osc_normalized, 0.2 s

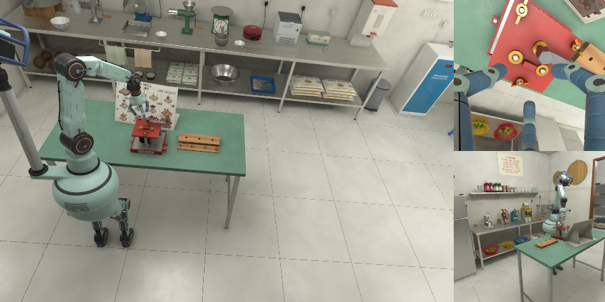R 289 -264 257, 0 -12 -99, -6 -99 12, 63, tips 0 -39 146, 34 20 146, -34 20 146. Base. Camera -1085 -600 1437, 68 -11 -73, -4 -99 11

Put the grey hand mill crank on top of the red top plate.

[-0.161, 0.134, 0.130, 0.086, -0.002, -0.012, 0.09, 0.000, 0.000, 0.000, 0.000, 0.000, 0.000, 0.000, 0.000, 0.000, 0.000, 0.000, 0.000]
